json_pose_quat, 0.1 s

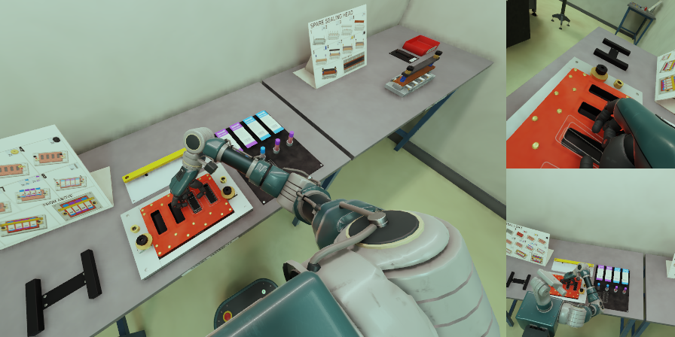R 457 -1 921, -24 -4 -97, -10 100 -1, 20, tips 17 22 107, 17 70 108, 6 44 65, -10 41 59, -21 40 53. Base. Head -30 56. Camera 115 -38 1541, 48 -28 -83, -50 -87 0
{"arm": {"position": [0.457, -0.001, 0.921], "rotation": [0.123, 0.048, -0.991, 0.013], "gripper": 0.020, "thumb": [0.017, 0.022, 0.107], "index": [0.017, 0.070, 0.108], "middle": [0.006, 0.044, 0.065], "ring": [-0.010, 0.041, 0.059], "little": [-0.021, 0.040, 0.053]}, "base": [0.000, 0.000, 0.000], "head": [-0.521, 0.979]}

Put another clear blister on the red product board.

{"arm": {"position": [0.457, -0.002, 0.924], "gripper": 0.016, "thumb": [0.016, 0.023, 0.106], "index": [0.017, 0.067, 0.106], "middle": [0.006, 0.045, 0.064], "little": [-0.021, 0.041, 0.052]}, "head": [-0.518, 0.977]}
